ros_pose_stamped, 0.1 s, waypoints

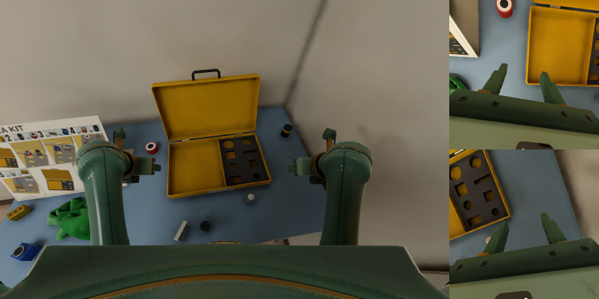R 366 -251 185, 42 -1 -91, 0 -100 1, 60. L 368 252 186, 42 1 -91, 0 -100 -1, 60. Base. Head 0 56. Camera 111 -1 676, 56 0 -83, 0 -100 0
right_pose: {position: {x: 0.3657, y: -0.2510, z: 0.1853}, orientation: {x: 0.977, y: 0.001, z: 0.214, w: 0.004}}
right_gripper: {position: 0.0599}
left_pose: {position: {x: 0.3680, y: 0.2522, z: 0.1857}, orientation: {x: -0.977, y: -0.001, z: -0.215, w: 0.004}}
left_gripper: {position: 0.0601}
base: {forward: 0.0000, left: 0.0000, turn_left: 0.000}
head: {pan: 0.001, tilt: 0.976}

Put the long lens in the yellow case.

right_pose: {position: {x: 0.3645, y: -0.2506, z: 0.1860}, orientation: {x: 0.977, y: 0.002, z: 0.214, w: 0.006}}
left_pose: {position: {x: 0.3665, y: 0.2526, z: 0.1861}, orientation: {x: -0.977, y: -0.001, z: -0.213, w: 0.004}}
base: {forward: 0.0086, left: -0.0125, turn_left: 0.004}
head: {pan: -0.003, tilt: 0.974}
